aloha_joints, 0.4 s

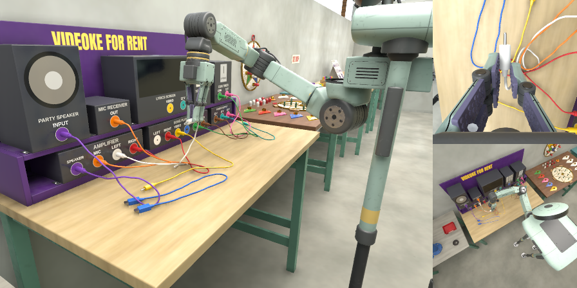R joints 19 111 -68 101 117 -96 -4, 582 303 191, -1 16 -99, 100 6 0, 13. Torso joints 561. Base. Camera 102 976 369, 49 -82 -31, -86 -52 1
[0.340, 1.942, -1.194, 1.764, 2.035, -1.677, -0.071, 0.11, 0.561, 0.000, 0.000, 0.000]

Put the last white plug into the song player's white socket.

[0.417, 1.963, -1.222, 1.733, 1.954, -1.682, 0.450, 0.00, 0.561, 0.000, 0.000, 0.000]
